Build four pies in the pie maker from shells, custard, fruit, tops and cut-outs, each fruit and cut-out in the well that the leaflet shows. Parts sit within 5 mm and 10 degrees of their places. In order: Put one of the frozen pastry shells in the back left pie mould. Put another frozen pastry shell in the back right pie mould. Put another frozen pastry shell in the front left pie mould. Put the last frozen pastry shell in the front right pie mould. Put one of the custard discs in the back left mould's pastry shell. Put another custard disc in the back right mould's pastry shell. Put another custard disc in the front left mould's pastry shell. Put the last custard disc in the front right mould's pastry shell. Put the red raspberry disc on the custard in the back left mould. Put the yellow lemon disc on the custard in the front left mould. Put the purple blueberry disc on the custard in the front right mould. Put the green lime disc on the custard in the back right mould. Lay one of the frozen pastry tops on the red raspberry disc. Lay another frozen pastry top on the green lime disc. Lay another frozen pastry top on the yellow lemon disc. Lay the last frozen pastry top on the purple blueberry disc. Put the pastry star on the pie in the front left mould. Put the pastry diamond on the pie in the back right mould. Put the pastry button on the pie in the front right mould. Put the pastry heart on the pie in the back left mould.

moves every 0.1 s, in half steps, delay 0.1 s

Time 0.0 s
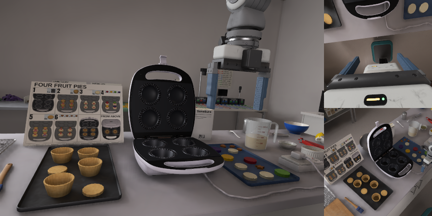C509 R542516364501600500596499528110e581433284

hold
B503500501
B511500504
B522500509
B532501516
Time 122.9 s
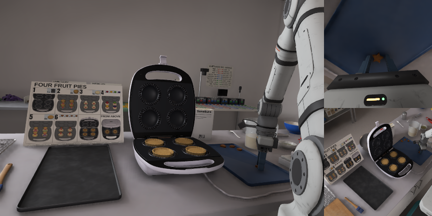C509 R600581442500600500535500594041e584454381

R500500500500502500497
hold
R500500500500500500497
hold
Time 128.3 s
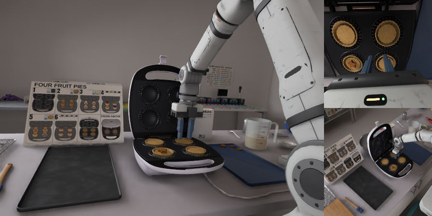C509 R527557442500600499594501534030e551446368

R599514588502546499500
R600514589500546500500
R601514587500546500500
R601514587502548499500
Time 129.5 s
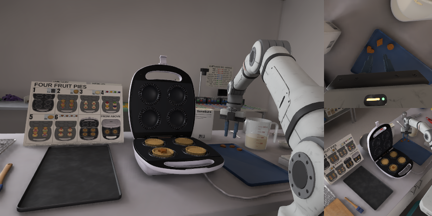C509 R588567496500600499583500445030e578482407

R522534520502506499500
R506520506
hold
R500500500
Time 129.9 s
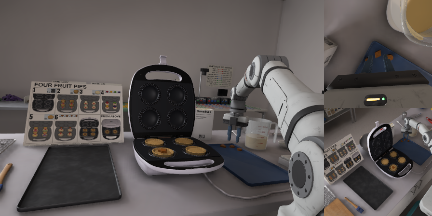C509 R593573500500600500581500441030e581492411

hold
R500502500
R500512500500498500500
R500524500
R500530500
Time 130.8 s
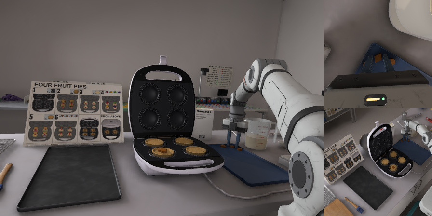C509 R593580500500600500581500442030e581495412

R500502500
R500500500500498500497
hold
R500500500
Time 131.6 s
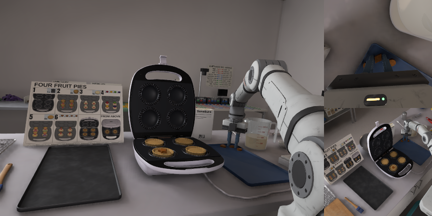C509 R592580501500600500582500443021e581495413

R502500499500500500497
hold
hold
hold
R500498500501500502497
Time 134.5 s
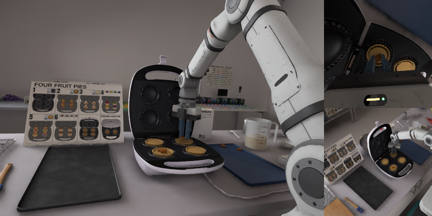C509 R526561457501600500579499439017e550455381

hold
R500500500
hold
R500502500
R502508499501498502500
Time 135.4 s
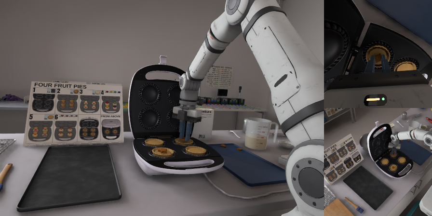C509 R527563457500600500579500439017e550456382

R500502500500498500510
hold
hold
hold
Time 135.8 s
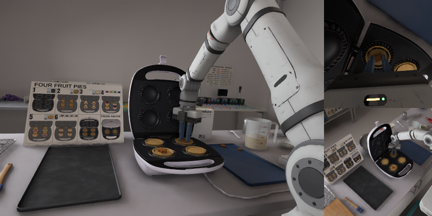C509 R527564457500600500579500439024e550456383

hold
hold
R500482500
R505466502500502500500
R524464510500504500500
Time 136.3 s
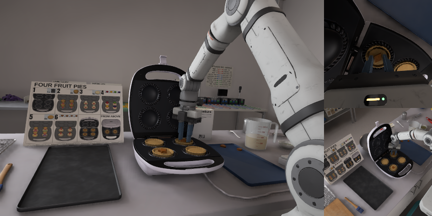C509 R527563457500600500579500439027e550456382

R545474521500506500507
R573490536500512500500
R595504542500516500500
R607514547500518500500
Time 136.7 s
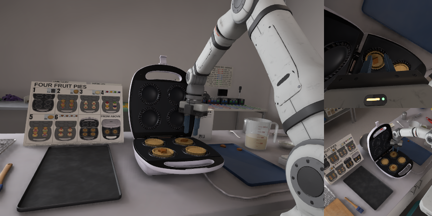C509 R536557461500600500576500435034e554455382

R608520549502520499500
R608524549502520499500
R609524551502520499500
R609524551500520500500
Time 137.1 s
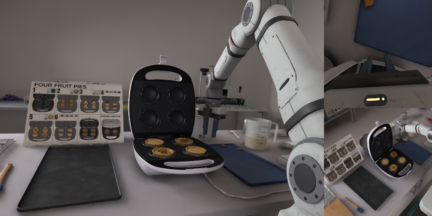C509 R558561472499600500567500425034e564460390

R608524549500520500500
R607526547500520500500
R604526546501520497500
R592526541501518497500
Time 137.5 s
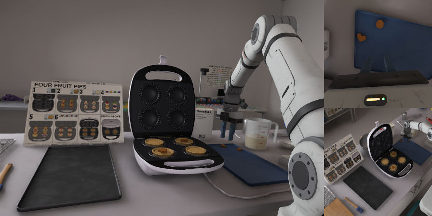C509 R580566482499600500555500416034e575470398

R575524535502514499500
R552522525
R530522513
R512514505
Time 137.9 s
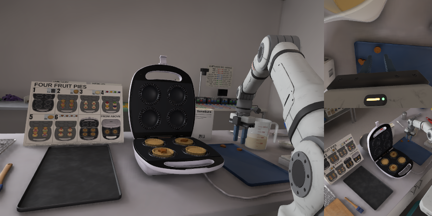C509 R596571490499600500546500411034e583480404

R504504500500502500500
hold
R500500500
R498502501
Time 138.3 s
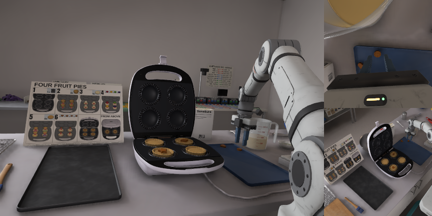C509 R598573491499600500546500411034e584482405

R500512500499498498500
R501524502
R501530502
R501530502502500499500
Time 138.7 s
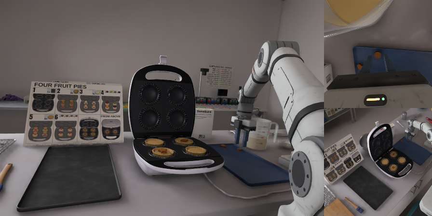C509 R598575491500600500546500411034e584483406

R500522500
R499512498
R500504500
hold
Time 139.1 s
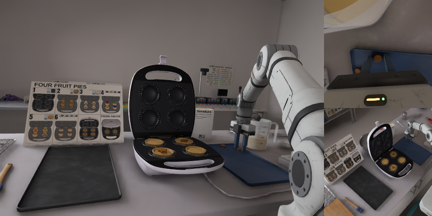C509 R598580491501600500546500411034e584485407

R500498500500500500497
R500500500500500500496
hold
hold
R500500500500500500497
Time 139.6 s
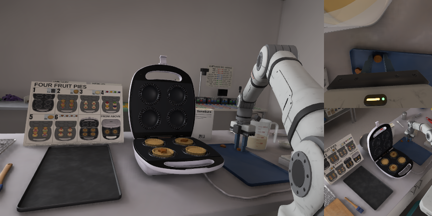C509 R598581491501600500546500411030e584485407

hold
R500500500500500500497
hold
R500498500500500500497
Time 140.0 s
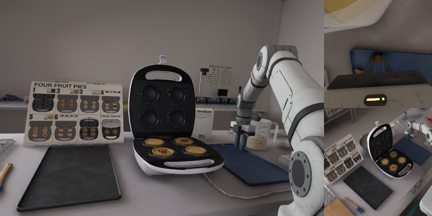C509 R598581491501600500546500411024e584485407

hold
hold
R501500497500500500497
hold
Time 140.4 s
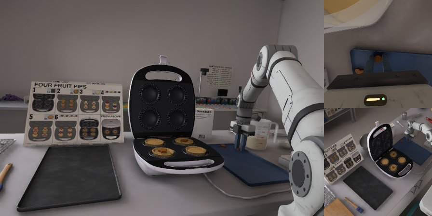C509 R598581491501600500546500411022e584485407

R500500500
hold
R499496498
R494484494500500500497
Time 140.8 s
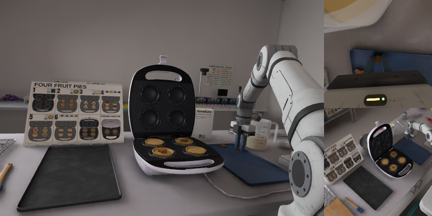C509 R598581491501600500546500411020e584485407

R485468485500498500496
R461460466500494500508
R439460444500488500500
R421460429498480501508
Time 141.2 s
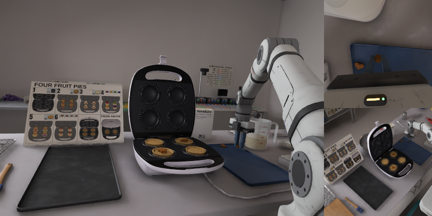C509 R595575488501600501548500412019e582479404

R415462421498472501500
R411464418498466501500
R410466417498462501500
R408466418498462501500
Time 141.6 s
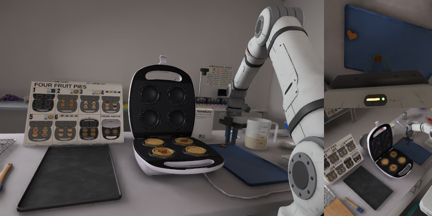C509 R578568472500600501564500423019e573463392

R408468418498462501500
R409468419500462500500
R410468417498462501500
R411470418498464501500
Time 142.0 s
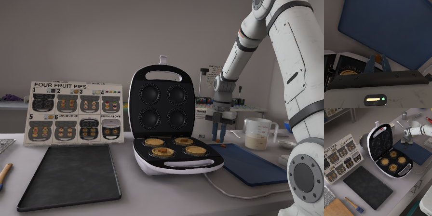C509 R559561454501600501582500443019e564451378

R412476420498464501500
R421488429498470501500
R434500440498476501500
R457514462498486501500
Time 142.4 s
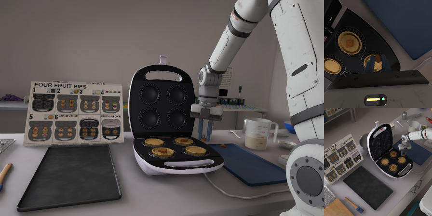C509 R541557438500600500594500465019e558444365

R478524480498492501500
R493520495
hold
hold
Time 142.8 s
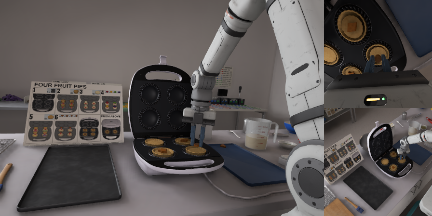C509 R535560432500600499596500472019e556443364

hold
hold
R500506500
R500512500502500499500
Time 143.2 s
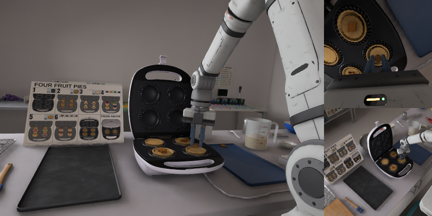C509 R535560432500600499596500472019e556443364

R502516499
R500512500
R500508500
R499504498500500500512
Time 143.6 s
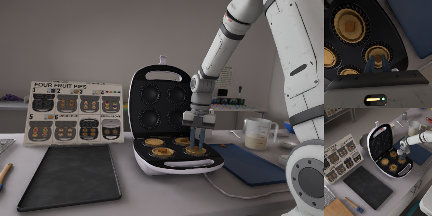C509 R535563432500600500596500472019e555444365

hold
R500500500
hold
hold
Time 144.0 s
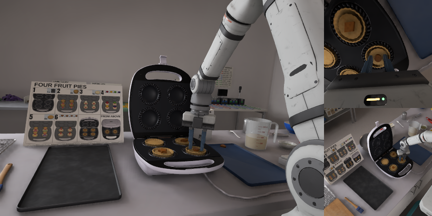C509 R535564432500600500596500472031e555444365

hold
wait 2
R500482500
R505466504501500502506
R516462521501498502500
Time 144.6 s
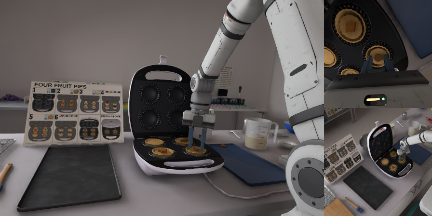C509 R535561432500600500596500472031e555444365

R530474543500496500500
R548492569499492498500
R561506588500488500500
R570516597500486500500
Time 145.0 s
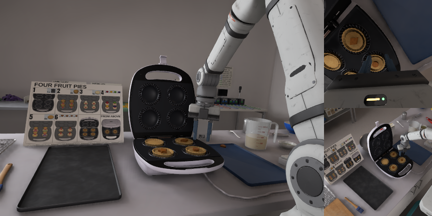C509 R543557443500600500597500476037e558445367

R571522598500484500500
R569524599500484500500
R569524599502484499500
R570526601502484499500
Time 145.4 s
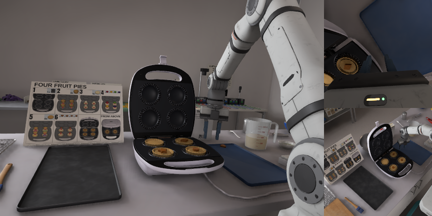C509 R557561464499600499599501487037e563455383

R569526599502484499500
R569526599502486499500
R567526596502486499500
R561526585502488499500
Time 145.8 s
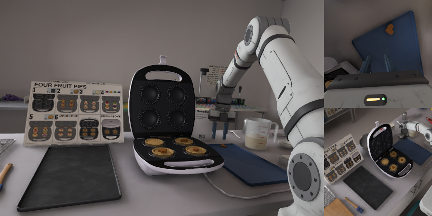C509 R571567485500600499600500498037e569469398

R549526571502490499500
R533524548502494499500
R518522529
R508514511
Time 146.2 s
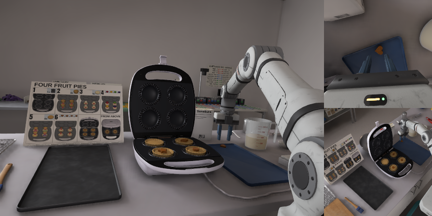C509 R580572498500600499600500504037e574486409

hold
R500500500
hold
hold
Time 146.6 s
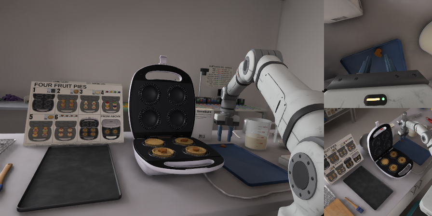C509 R581573499500600500600500504037e575489410

R498512501500498500500
R498524501500496500500
R498530501
R500526500
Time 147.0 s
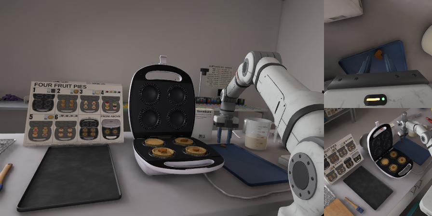C509 R580577499500600500600500506037e575490411

R500518500
R500512500
R500506500
hold
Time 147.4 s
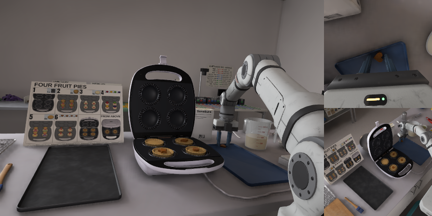C509 R580580500500600500600500506037e575492412

R500500500500500500497
R500500500500500500496
hold
R499500498500500500497
